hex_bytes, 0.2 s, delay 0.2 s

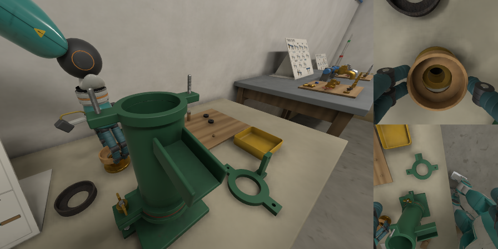R 197 -76 164, -1 100 0, 48 1 -88, 126, tips 0 -75 146, 12 74 147, -12 74 147. L -210 256 294, 0 100 0, -78 0 62, 65, tips 0 44 145, 12 -37 147, -12 -38 147. Base. Head 0 30. Camera 310, 0 50 87, 100 0 0

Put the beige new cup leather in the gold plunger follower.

80080080080080080000080080080080080080080080080080280180F7FB828800993800800800800800800800800800800800800800800
